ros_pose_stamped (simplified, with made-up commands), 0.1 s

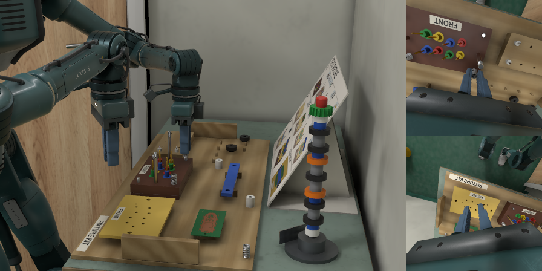R 348 -157 158, 0 0 -100, -50 87 0, 19. L 439 158 73, 0 0 -100, 1 100 0, 13. Base. Camera 669 -1205 557, -13 94 -31, 99 14 1
right_pose: {position: {x: 0.3480, y: -0.1569, z: 0.1576}, orientation: {x: 0.256, y: -0.967, z: -0.002, w: 0.000}}
right_gripper: {position: 0.0186}
left_pose: {position: {x: 0.4390, y: 0.1584, z: 0.0729}, orientation: {x: 0.004, y: 1.000, z: -0.001, w: 0.001}}
left_gripper: {position: 0.0126}
base: {forward: 0.0000, left: 0.0000, turn_left: 0.000}

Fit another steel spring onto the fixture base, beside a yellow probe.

left_pose: {position: {x: 0.4391, y: 0.1583, z: 0.0680}, orientation: {x: 0.004, y: 1.000, z: -0.001, w: 0.001}}
left_gripper: {position: 0.0088}
base: {forward: -0.0001, left: 0.0002, turn_left: 0.000}
